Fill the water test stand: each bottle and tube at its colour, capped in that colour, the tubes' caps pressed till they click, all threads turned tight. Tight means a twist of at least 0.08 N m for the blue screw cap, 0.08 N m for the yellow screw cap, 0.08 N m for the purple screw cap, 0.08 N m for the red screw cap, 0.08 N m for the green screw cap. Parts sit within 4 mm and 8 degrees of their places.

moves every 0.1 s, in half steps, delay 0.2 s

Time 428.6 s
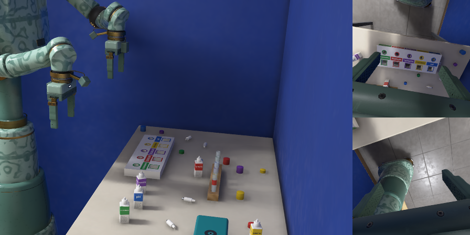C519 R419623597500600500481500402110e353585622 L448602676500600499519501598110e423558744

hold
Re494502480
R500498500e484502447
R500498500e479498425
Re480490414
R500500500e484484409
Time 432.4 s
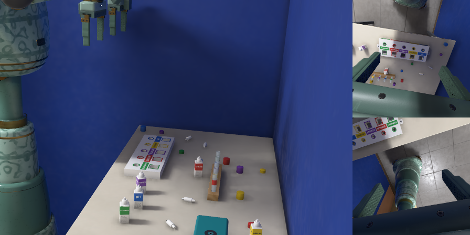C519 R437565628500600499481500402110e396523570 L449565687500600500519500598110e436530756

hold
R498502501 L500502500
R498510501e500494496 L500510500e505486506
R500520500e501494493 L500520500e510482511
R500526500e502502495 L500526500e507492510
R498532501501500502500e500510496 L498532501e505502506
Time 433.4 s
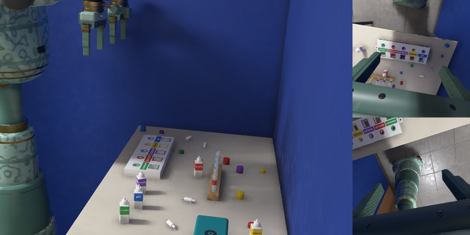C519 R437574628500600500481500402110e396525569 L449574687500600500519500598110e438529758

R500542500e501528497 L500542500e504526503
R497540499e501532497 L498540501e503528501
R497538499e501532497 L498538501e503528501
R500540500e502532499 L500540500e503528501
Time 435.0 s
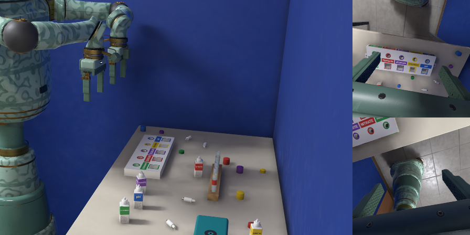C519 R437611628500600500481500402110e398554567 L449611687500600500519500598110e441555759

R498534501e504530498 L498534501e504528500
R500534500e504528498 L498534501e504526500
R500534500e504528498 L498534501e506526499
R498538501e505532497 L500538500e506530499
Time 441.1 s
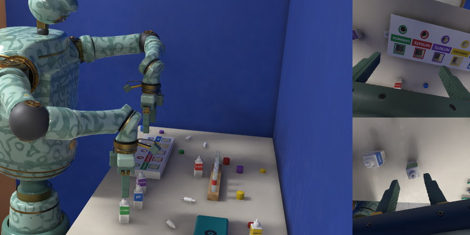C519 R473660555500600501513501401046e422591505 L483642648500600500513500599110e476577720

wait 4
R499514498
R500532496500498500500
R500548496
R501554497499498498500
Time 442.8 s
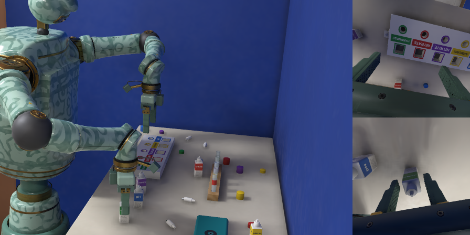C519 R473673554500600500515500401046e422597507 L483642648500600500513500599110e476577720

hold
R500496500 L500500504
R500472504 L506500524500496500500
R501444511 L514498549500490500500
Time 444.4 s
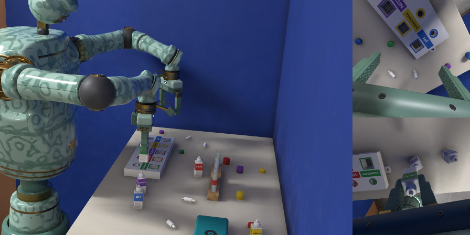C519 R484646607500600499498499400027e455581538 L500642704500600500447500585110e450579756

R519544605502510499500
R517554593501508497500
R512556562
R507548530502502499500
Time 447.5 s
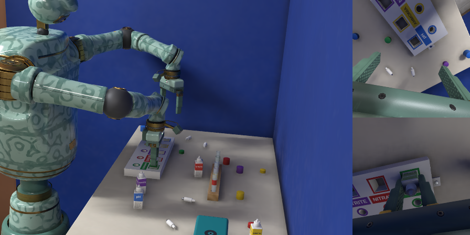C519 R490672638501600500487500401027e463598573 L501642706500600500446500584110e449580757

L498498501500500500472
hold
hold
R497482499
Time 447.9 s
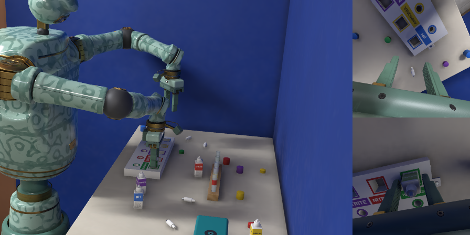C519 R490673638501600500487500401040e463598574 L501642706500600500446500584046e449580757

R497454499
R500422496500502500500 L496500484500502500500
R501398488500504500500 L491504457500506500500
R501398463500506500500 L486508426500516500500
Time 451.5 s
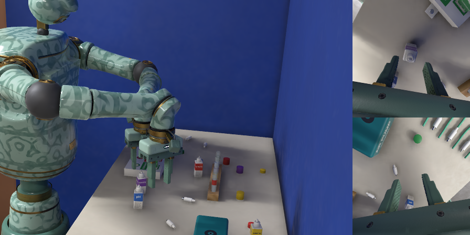C519 R498642535500600500421500439040e430579511 L481661601500600500594500535046e476599673

L498542501
L498528501
L498512501
L500502500499498498500
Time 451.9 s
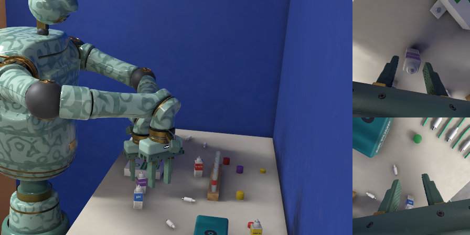C519 R498642535500600500421500439040e430579511 L480672601500600500594500535046e475605672

hold
hold
hold
hold
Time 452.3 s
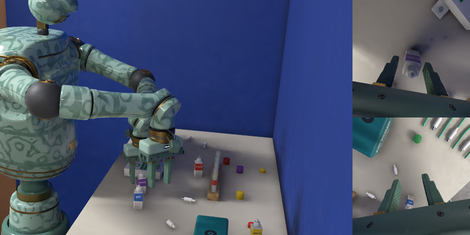C519 R498642535500600500421500439040e430579511 L480673601500600500594500535046e474606672

hold
L498498501
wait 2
L500498500500500500460
L500498500500500500460
L498500501500500500460
L498500501500500500490
L498496501500500500490
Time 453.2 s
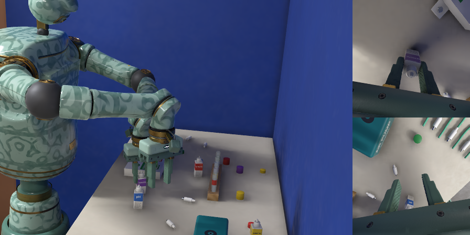C519 R498642535500600500421500439040e430579511 L480673601500600500594500535027e474606672

L500472504500500500490
L501444511
L505422531500502500500
L511412555501506502500
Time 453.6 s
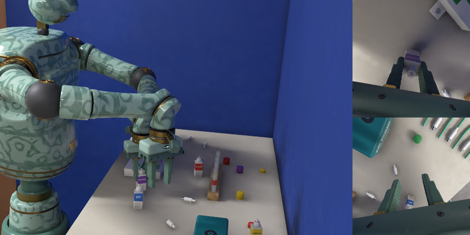C519 R498642535500600500421500439040e430579511 L480669602500600500594500535027e475605673

L515422580501510502500
L515442598501514502500
L517462611501520502500
L520480618503526501500e494498611
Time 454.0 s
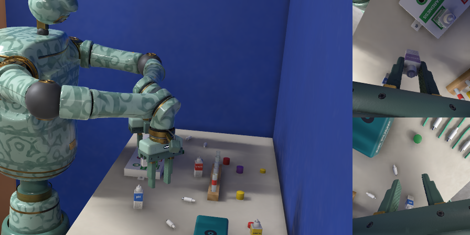C519 R498642535500600500421500439040e430579511 L483652615501600499595500530027e479593685

L520496618503528501500e485514609
L520506620503530501500
L519516619503530501500
L520526616500526500500
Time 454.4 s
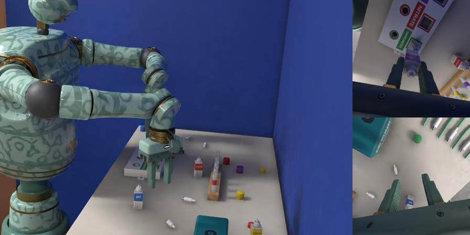C519 R498642535500600500421500439040e430579511 L487648641500600500599500511027e479592710

L519538610500522500500
L515546598503518501500
L510546571503512501500
L506540542502506499500
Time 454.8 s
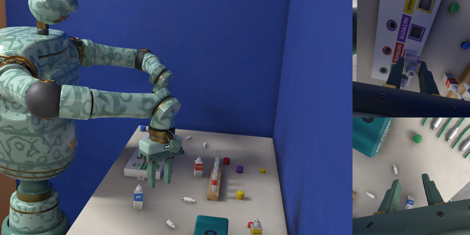C519 R498642535500600500421500439040e430579511 L492655665500600499600500492027e470597732

L502524517
hold
L500498500500500500500
hold
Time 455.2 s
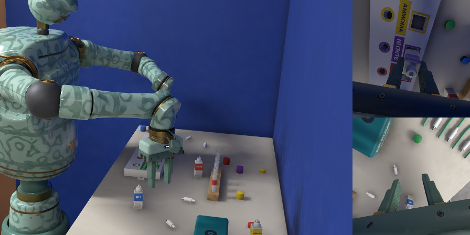C519 R498642535500600500421500439040e430579511 L493662673500600500599500487027e464602739

L499500498
L499512498
L499522498497500499500
L498522501
L498520501
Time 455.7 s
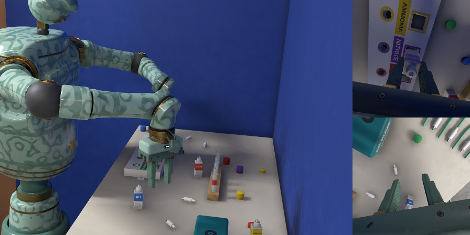C519 R498642535500600500421500439040e430579511 L493664673500600500599500487027e464603739

L500522500
L500524500
L500520500
L497514499
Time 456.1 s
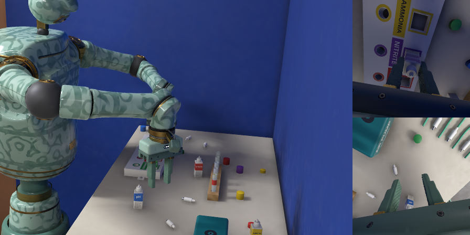C519 R498642535500600500421500439040e430579511 L493669673500600499599500488027e463606739

L498506501
hold
L500500500
hold
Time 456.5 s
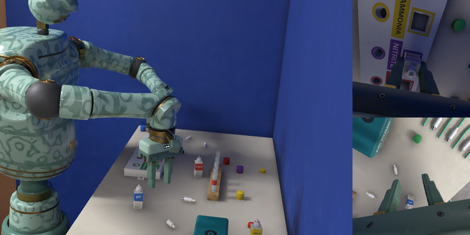C519 R498642535500600500421500439040e430579511 L493672673500600499599500487027e463608739

R498498501500500500504 L500500500500500500513
hold
L498500501
R500500500
R501504497500498500500 L499496503
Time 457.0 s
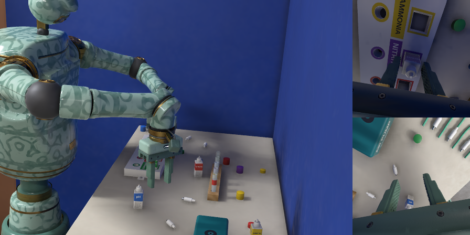C519 R498642535500600500421500439044e430579511 L493672673500600499599500487040e463608739

R502520486500484500500 L501480511
R504542473502466499500 L506460524
R506568459502438499500 L511442546500496500500
R506588447500412500500 L514432567500490500500
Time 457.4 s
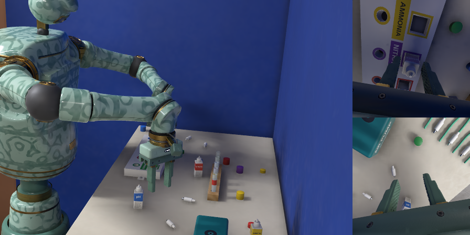C519 R498645533500600500427500432044e430581510 L494669675500600499599500487040e463607740

R507592449499404498500 L515430578500482500500
R508588455499406498500 L515432582501474502500
R505574466499426498500 L517434581501472502500
R503552480499454498500 L516442575503472501500
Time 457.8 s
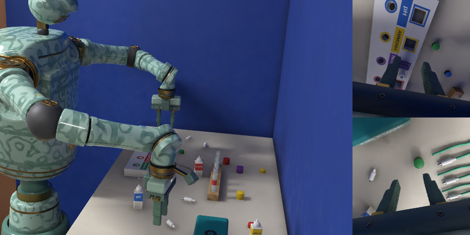C519 R500664522500600500483500401044e430592511 L497654690501600499600499498040e457598749

R500526491499478498500 L512456559503478501500
R499508498 L509470543500486500500
L503484523500494500500
R500498500500500500500
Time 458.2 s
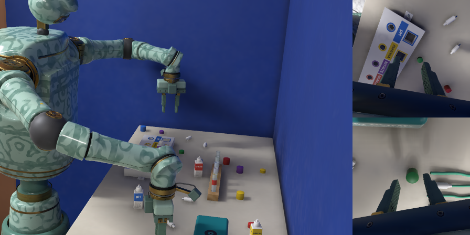C519 R500674518500600500513500401044e431599512 L501643704500600500599500516040e450591756

hold
hold
hold
hold
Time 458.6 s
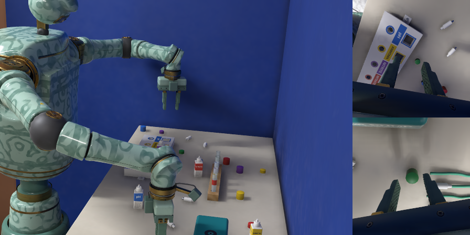C519 R500674518500600500513500401044e431599512 L501642706500600500598500518040e449590757

hold
R501498502
hold
R500498500
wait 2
R499508498
R498516496
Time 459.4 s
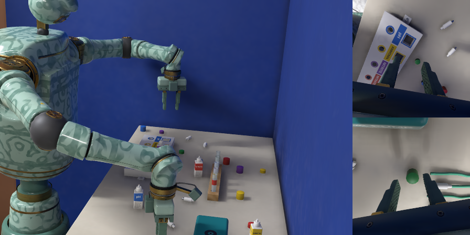C519 R501674518500600500513500401044e431599512 L501642706500600500598500518040e449590757

R497524499
R497530499 L500498500
R499524498
R500514500
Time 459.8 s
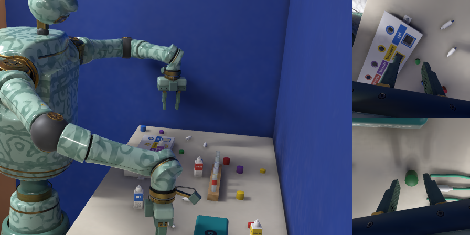C519 R500677518500600500513500401044e431601513 L501642706500600500598500518040e449590757

R500506500
hold
hold
R498500501500500500460
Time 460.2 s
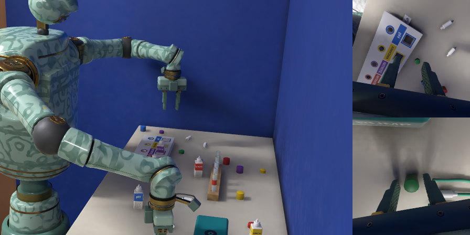C519 R500681518500600500513500401044e432603514 L501642706500600500598500518040e449590757

R498500501500500500460
R499498498500500500473
R499498498
R498496501
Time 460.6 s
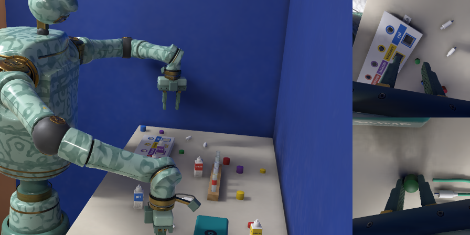C519 R500681518500600500513500401025e432603514 L501642706500600500598500518040e449590757

R499478507
R498456517499496498500
R495442543500476500500
R494436571500452500500
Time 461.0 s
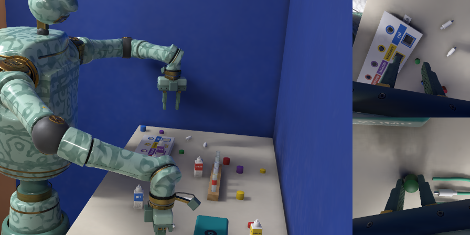C519 R500679518500600500513500401025e432602513 L501642706500600500598500518040e449590757

R491446588501422502500e507472501
R488456599501398502500e515482508
R490466602501388502500
R489472605500386500500
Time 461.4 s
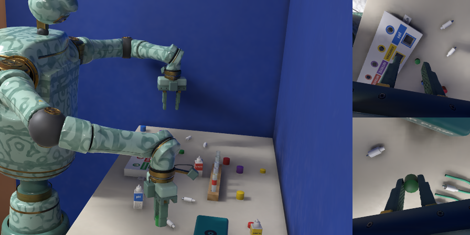C519 R499667532501600500548499412025e431596512 L501642706500600500598500518040e449590757

R489476605502388499500
R489480605503388501500
R488484608500386500500
R490486607500388500500
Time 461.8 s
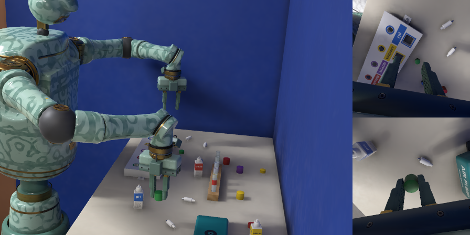C519 R497660555501600500598499479025e437596516 L501642706500600500598500518040e449590757

R489488605500390500500
R489490605502390499500
R490492607502388499500
R490494607502388499500
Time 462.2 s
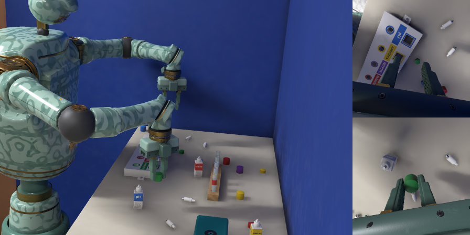C519 R495657579500600499578500562025e446598526 L501642706500600500598500518040e449590757

R487498606502388499500
R489498605502388499500
R489500605501390497500
R489502605501390497500
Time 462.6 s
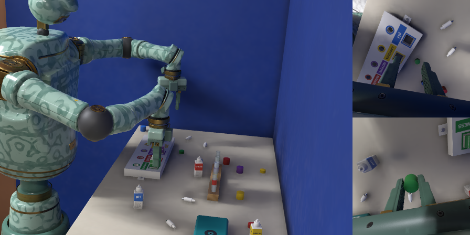C519 R493656603500600500502500600025e455603542 L501642706500600500598500518040e449590757

R490504602501386497500
R491508595502390499500
R492512572502412499500
R494514546502440499500
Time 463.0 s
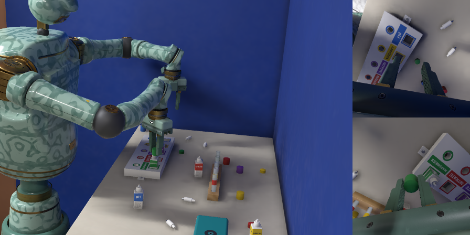C519 R491657626500600500425500566025e460608561 L501642706500600500598500518040e449590757

R498510522502468499500
hold
hold
hold
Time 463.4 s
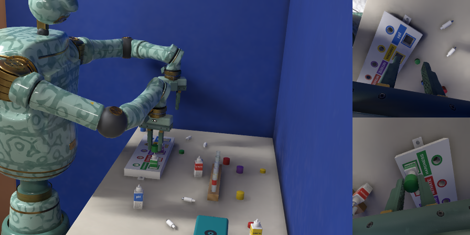C519 R490659638500600500403500523025e459613572 L501642706500600500598500518040e449590757

hold
hold
R496504502497474499500
R496508502497446499500
R498512501499438498500
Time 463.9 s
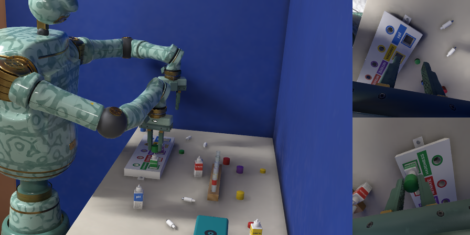C519 R490660638500600500402500520025e459613572 L501642706500600500598500518040e449590757

R499514498499442498500
R497514499500464500500
R498514501
R500512500e491518505
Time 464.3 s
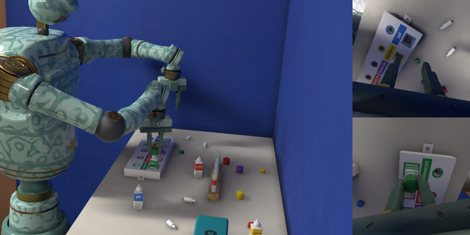C519 R490663638501600499403501477025e458616574 L501642706500600500598500518040e449590757

R499508498500506500500e489518506
R497504499500538500500e496506502
R498504501500574500500
R500504500500598500500
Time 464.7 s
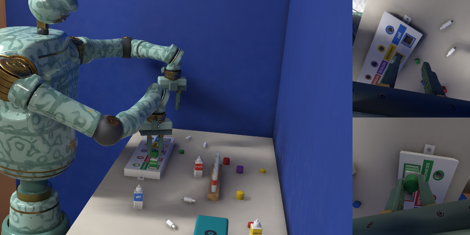C519 R490665638501600500402501480025e456620575 L501642706500600500598500518040e449590757

R498504501500612500500
R497504499500616500500
R498504501500616500500
R498504501501618502500
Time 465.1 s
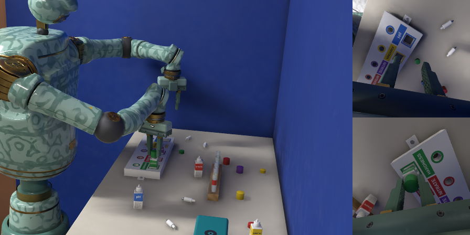C519 R490665638501600499416501553025e458617574 L501642706500600500598500518040e449590757

R498504501501618502500
R498504501500616500500
R498504501500618500500
R498504501501618502500e504488498
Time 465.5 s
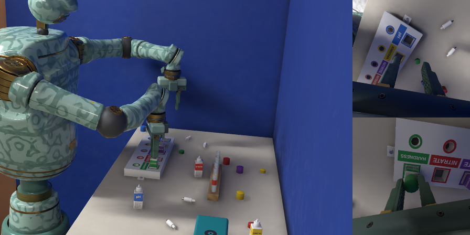C519 R490665638501600499488501599025e459612573 L501642706500600500598500518040e449590757

R498504501500618500500
R498504501502618499500
R498504501502616499500
R498504501500618500500
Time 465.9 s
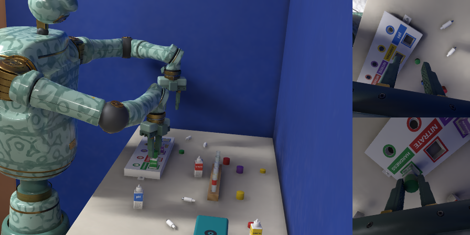C519 R490665638501600499570500571025e461608572 L501642706500600500598500518040e449590757

R498504501500618500500
R498504501502616499500
R498504501501618502500
R498504501501618502500
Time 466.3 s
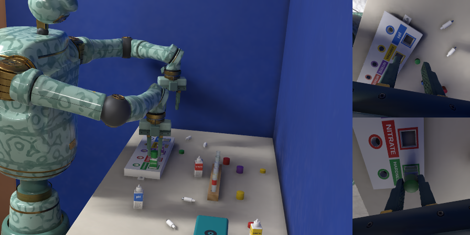C519 R490665638501600499600499490025e462603572 L501642706500600500598500518040e449590757

R498504501500618500500
R497504499500618500500
R497504499500618500500
R497504499500616500500
